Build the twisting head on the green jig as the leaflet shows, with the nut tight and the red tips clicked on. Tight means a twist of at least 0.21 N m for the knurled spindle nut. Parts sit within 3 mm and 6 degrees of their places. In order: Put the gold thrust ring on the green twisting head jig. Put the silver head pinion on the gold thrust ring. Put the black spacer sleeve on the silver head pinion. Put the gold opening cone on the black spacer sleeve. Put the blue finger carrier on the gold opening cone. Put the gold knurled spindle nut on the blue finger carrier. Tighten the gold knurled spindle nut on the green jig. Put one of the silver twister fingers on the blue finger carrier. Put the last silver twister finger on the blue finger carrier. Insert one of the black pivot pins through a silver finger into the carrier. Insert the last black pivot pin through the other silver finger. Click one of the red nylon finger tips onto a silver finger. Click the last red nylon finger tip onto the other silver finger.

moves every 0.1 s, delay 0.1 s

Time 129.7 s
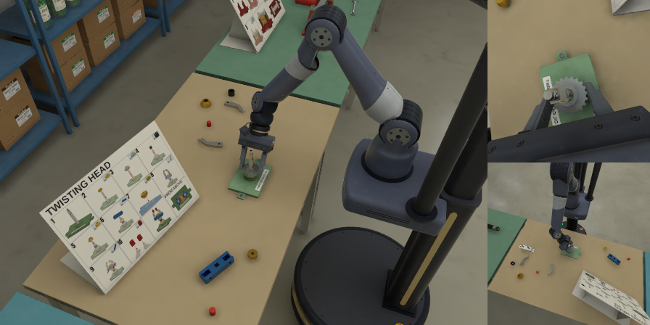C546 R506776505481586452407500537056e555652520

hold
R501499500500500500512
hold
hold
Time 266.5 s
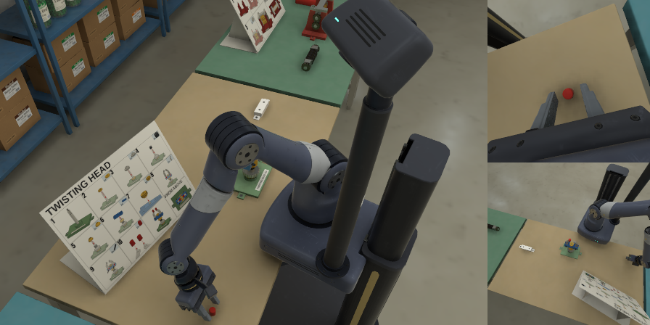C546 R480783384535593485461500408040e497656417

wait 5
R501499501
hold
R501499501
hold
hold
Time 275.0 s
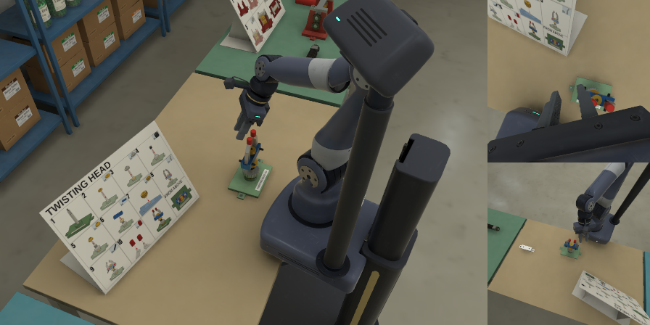C546 R496720490463593494483500599029e569627440

R499500500
hold
hold
hold
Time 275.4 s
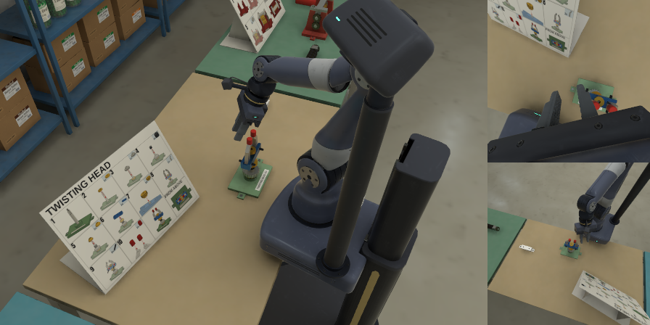C546 R495720489463592494483500599029e569627440

hold
hold
hold
hold
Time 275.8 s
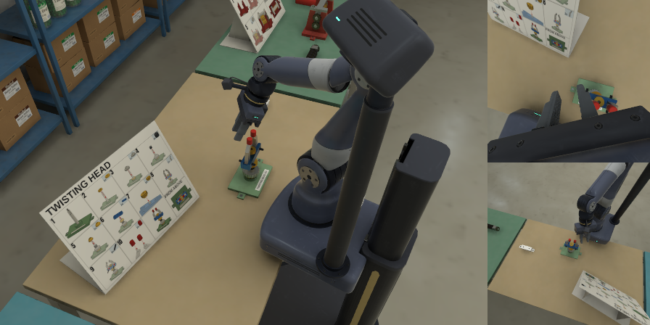C546 R495720489462592493483500599029e569627440

done
